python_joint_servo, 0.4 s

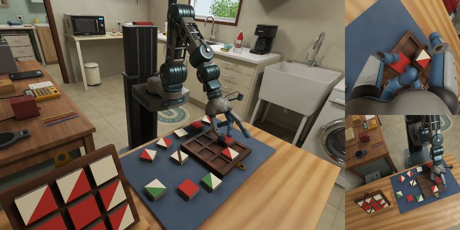R joints 5 0 -1 138 -4 10 81, 620 -19 57, 55 3 -84, 11 -99 4, 27, tips 0 -23 158, 94 0 157, 0 24 159, 23 0 99. Torso joints 528. Base. Camera 970 -569 494, -68 52 -51, 58 81 6
arm.servo_j([0.082, -0.008, -0.013, 2.412, -0.072, 0.168, 1.408])
arm.gripper.move(0.027)
arm.move_thumb(0.000, -0.023, 0.158)
arm.move_index(0.094, 0.000, 0.157)
arm.move_middle(0.000, 0.024, 0.159)
arm.move_ring(0.023, 0.000, 0.099)
torso.move(0.528)
base.move(0.000, 0.000, 0.000)

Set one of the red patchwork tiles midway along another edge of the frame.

arm.servo_j([0.082, -0.009, -0.012, 2.412, -0.071, 0.169, 1.408])
arm.gripper.move(0.030)
arm.move_thumb(0.000, -0.029, 0.157)
arm.move_index(0.093, 0.000, 0.157)
arm.move_middle(0.000, 0.025, 0.157)
